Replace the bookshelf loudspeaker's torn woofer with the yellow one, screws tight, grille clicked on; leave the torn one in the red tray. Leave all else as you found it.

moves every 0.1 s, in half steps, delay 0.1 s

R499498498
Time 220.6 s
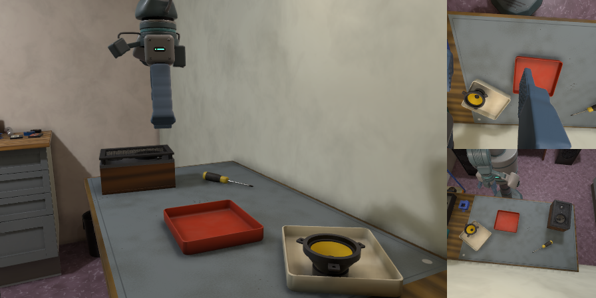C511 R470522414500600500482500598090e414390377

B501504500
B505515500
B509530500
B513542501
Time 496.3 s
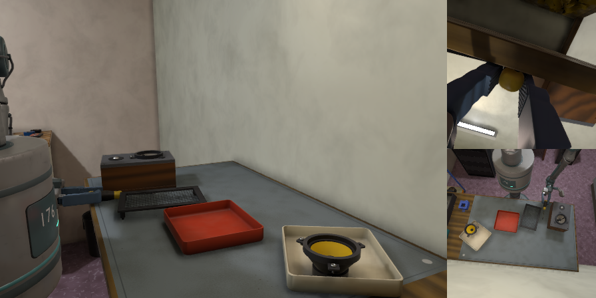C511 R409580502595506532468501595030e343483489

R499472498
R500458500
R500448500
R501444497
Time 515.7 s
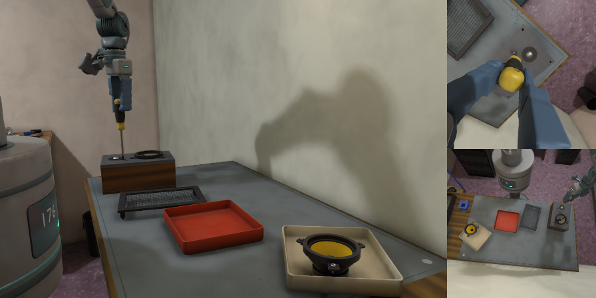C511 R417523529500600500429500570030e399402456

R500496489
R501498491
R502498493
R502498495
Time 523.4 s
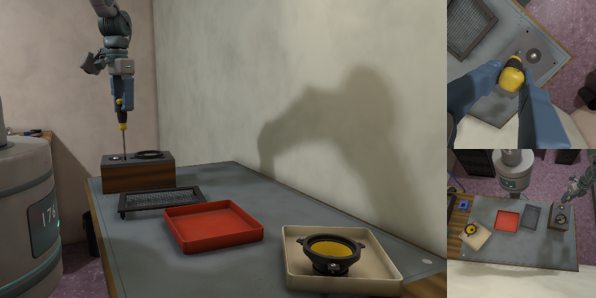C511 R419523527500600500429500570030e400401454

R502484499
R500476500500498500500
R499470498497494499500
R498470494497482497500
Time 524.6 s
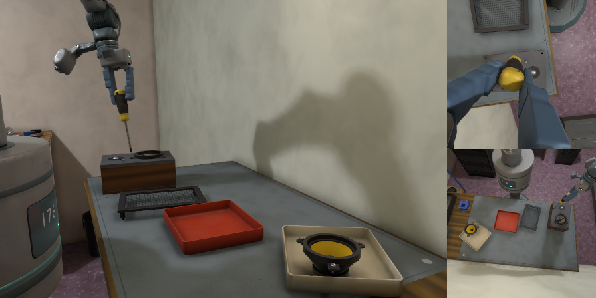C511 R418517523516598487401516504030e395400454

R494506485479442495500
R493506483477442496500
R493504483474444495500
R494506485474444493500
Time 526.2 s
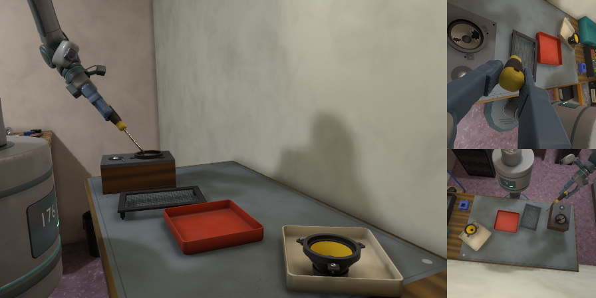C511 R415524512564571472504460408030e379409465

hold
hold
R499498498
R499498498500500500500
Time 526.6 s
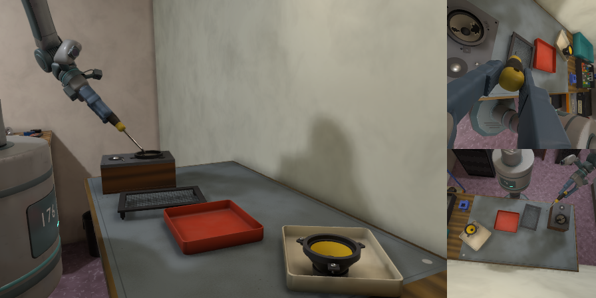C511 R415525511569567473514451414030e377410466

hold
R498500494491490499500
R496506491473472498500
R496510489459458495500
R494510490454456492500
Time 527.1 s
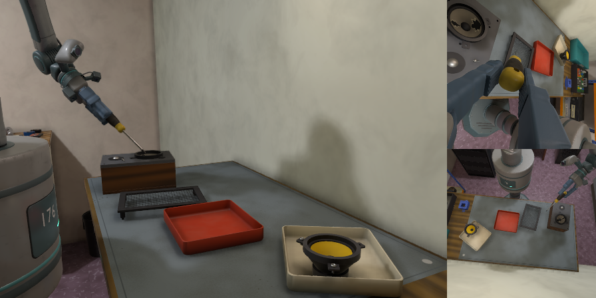C511 R415525511571566474520446418030e375411467

R494510490454458492500
R495512487454458492500
R495512487454460492500
R496510489453462491500
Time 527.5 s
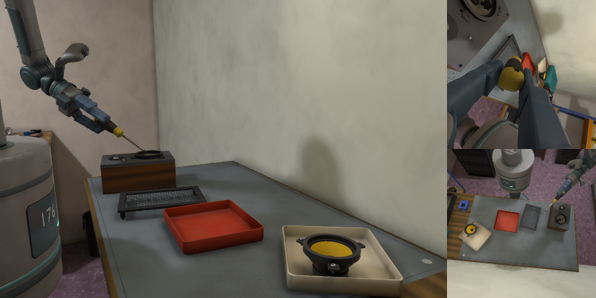C511 R413529509583552479539419457030e370416471

R496512489451462491500
R494512490450462492500
R496510489451464489500
R496512489450466488500
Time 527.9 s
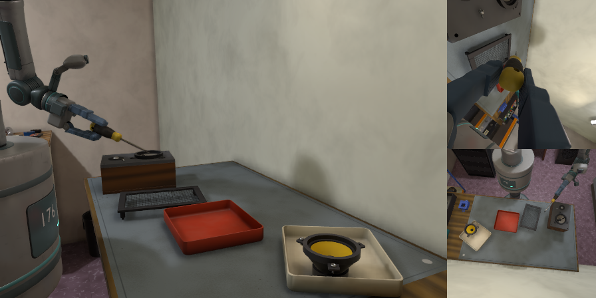C511 R412531507590541486541409496030e364422474

R494516490448468488500
R494520491447468486500
R494528491449470486500
R496536489448470484500
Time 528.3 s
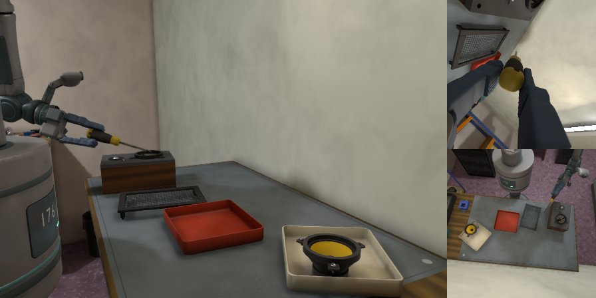C511 R411536505596527498525415547030e358429478

R494540490447472485500
R494542491447474485500
R494544491446474483500
R494546491447474480500
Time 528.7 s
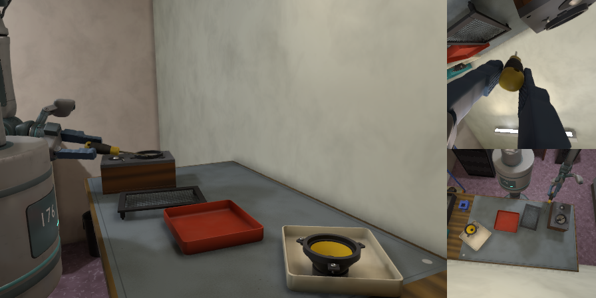C511 R410545504598516510502440580030e351441482

R494548491450474481500
R494550491450476481500
R497554493455480484500
R498558494464484486500
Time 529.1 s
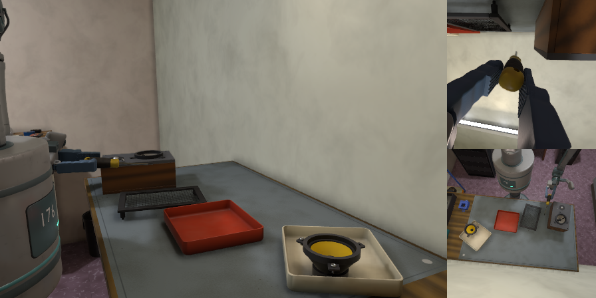C511 R408556502597508524478478595030e345457486

R500562496477488492500
R501562497488494496500
R504556499493498498500
R504548499
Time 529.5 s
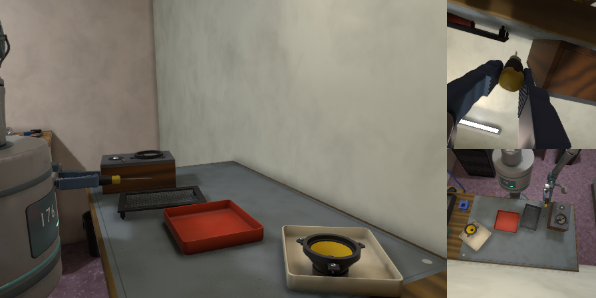C511 R408570502595506532468498595030e343472488

R504536499
R502522499
R501512497
hold
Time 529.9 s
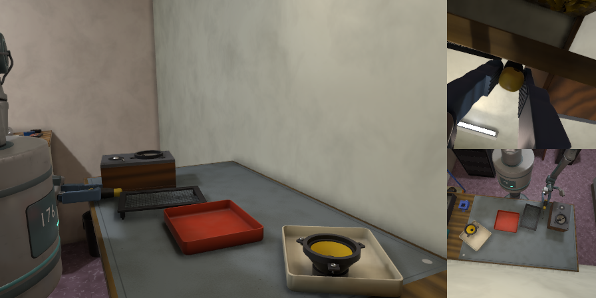C511 R409578502595506532468500595030e343481489

hold
hold
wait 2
R502498499
hold
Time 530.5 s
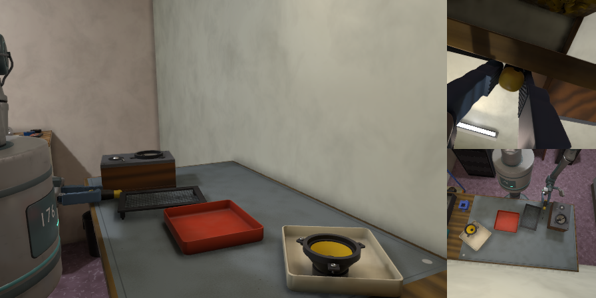C511 R409579502595506532468500595030e343481489

R502498499
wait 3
R499500498
hold
R501502497
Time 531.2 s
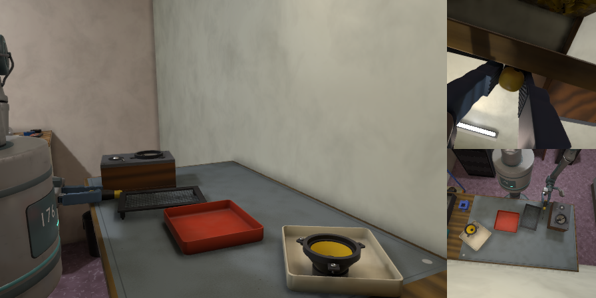C511 R409579502595506532468500595030e343482489

R501504497
R501504497
R501498497
hold
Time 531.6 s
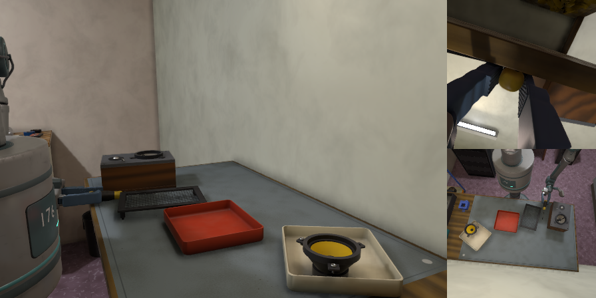C511 R409580502595505532468500595030e343483489

hold
R500498500
hold
hold
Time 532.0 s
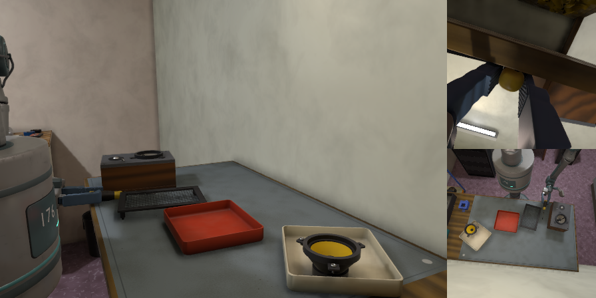C511 R409580502595506532468500595030e343482489

R501498497500500500518
hold
hold
hold
R500498500
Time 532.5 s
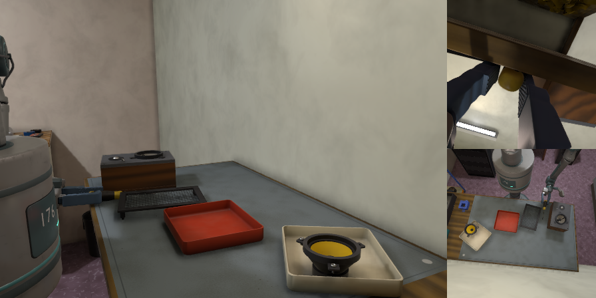C511 R409580502595506532468500595044e343482489

hold
hold
hold
R499496498
R500490500
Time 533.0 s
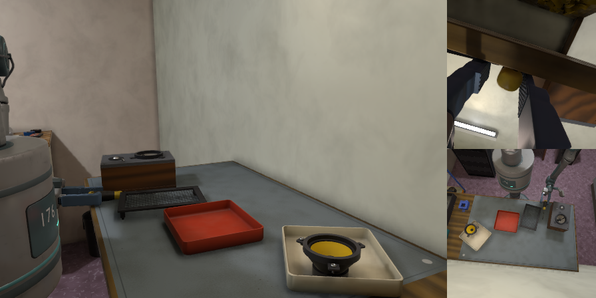C511 R409580502595506532468500595048e343482489

R500484500
R498472501
R496456501
R496442501
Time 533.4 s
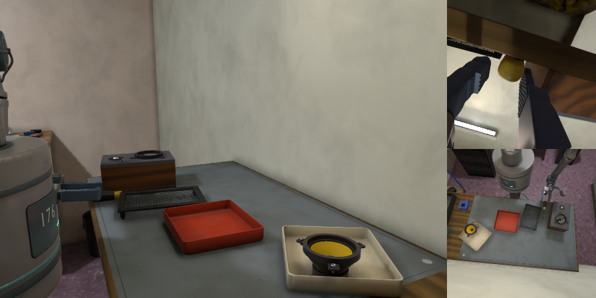C511 R408575503595506532468500595048e343479489

R496432500
R496436500
R497448499
R499470498
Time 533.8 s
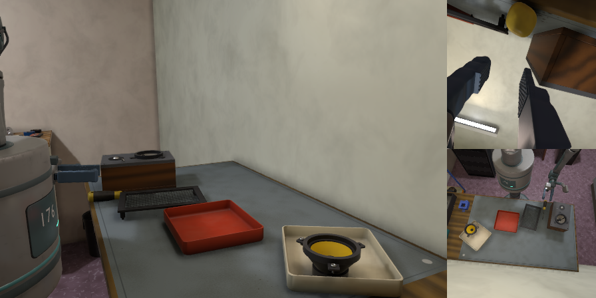C511 R407562503595506532468500595048e343466487

R499488498
hold
hold
R504482500512506504460
R505464502524516507460
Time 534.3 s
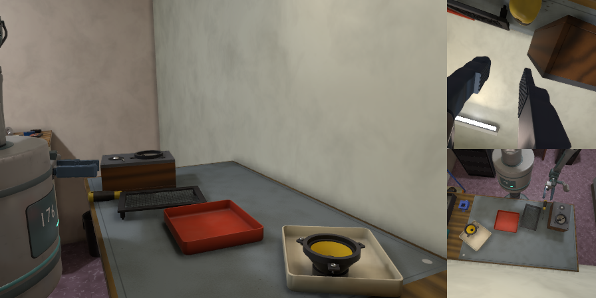C511 R407560503595506532468500595048e343462486

R506452504535524512460
R507446506541528516500
R509440505545532516475
R509438505549534515500
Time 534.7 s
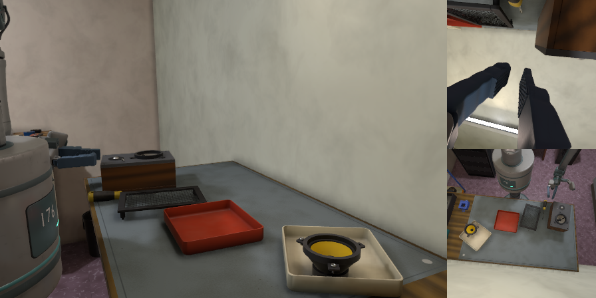C511 R408551504598509518485474596006e347451485

R507442506549534515500
R507448506549536515500
R507458506548536513500
R507468506546538512500
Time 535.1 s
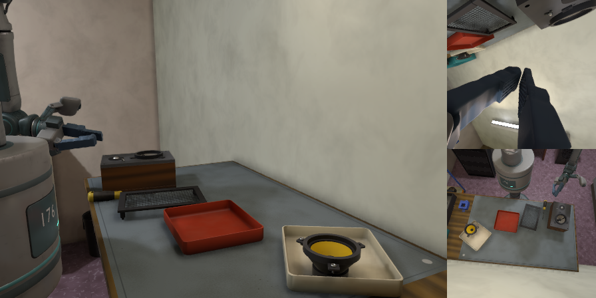C511 R410540506599517499510445583003e355436481

R507478506544540513500
R507486506545542510500
R505490507544542508500
R504490509542542509500
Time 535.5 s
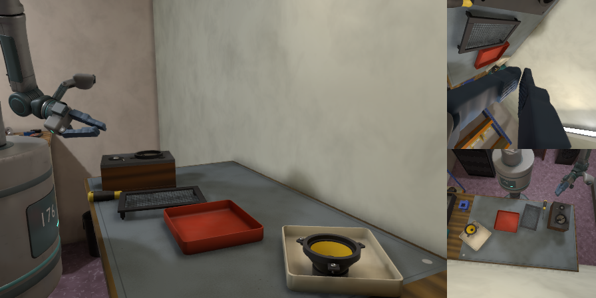C511 R411534507593531479538423551003e363429479

R505490507540544510500
R505492507540546510500
R504494509540548508500
R502496510537550507500
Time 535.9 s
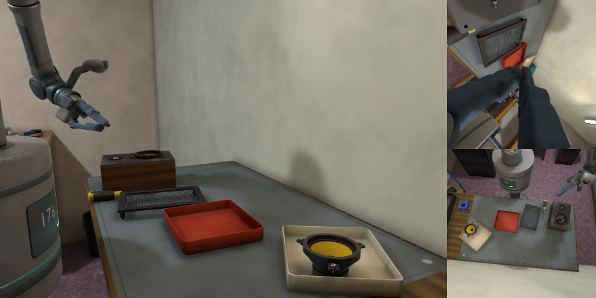C511 R413532510577549460555417503003e371425478

R502500510535550506500
R502504510533550506500
R502506510530552505500
R503508512528554506500
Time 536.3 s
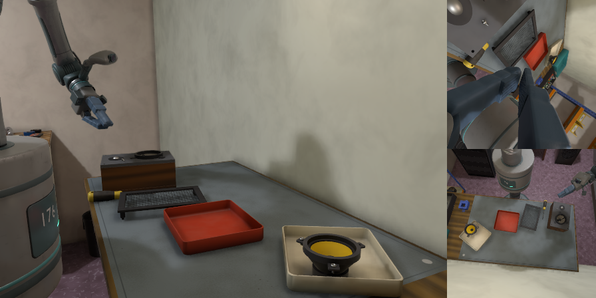C511 R413532512557565450552424460003e380423478

R503510512526556505500
R503510512523558504500
R500510511521558505500
R501512513519558505500
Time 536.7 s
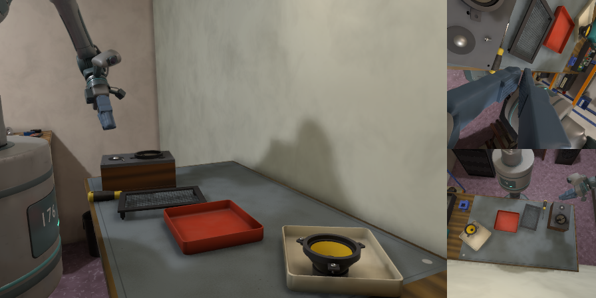C511 R414535515535576446533436431003e389423478

R500516515517560504500
R501520514513560506500
R501526514510560504500
R501530513507560506500
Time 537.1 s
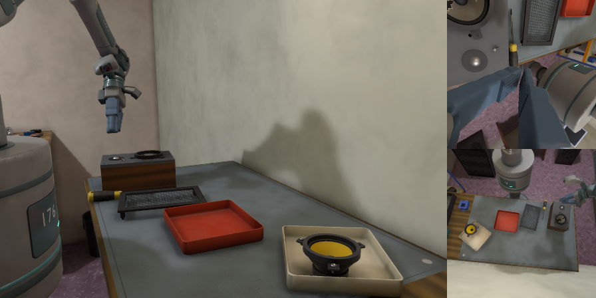C511 R415539519505585448495448415003e399426479

R500532515505560507500
R501534514502558506500
R501534513500550504500
R498536507500540504500
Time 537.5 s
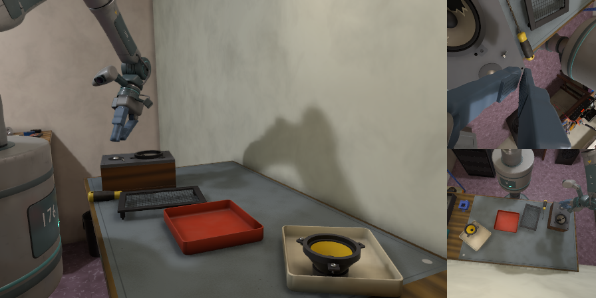C511 R415547523479586454459450424003e409431481

R500534504501526504500
R499530503501514502500
R498526501501506502500
R499522498
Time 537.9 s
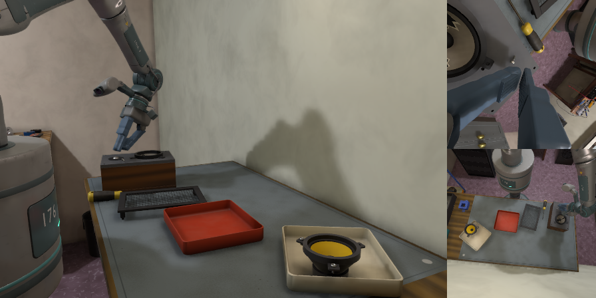C511 R415554524467585460445448435003e414437483

R499510496502500499500
hold
hold
hold
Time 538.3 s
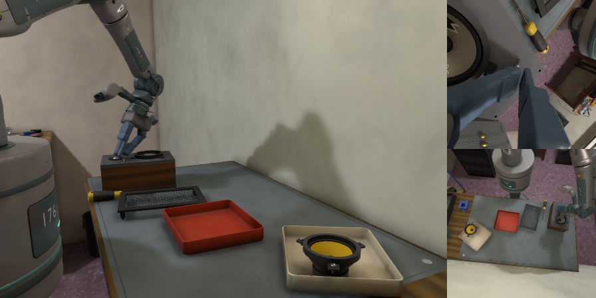C511 R415558524466586460445448435003e414439483

hold
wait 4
R502498493500506500500
R506498489500510500500
R510500487500514500500
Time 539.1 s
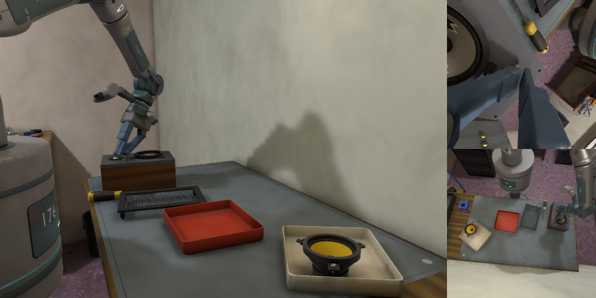C511 R415558524466586461444448435003e415438483

R510500487500516500500
R509502490500512500500
R504504494502506499500
R499506496
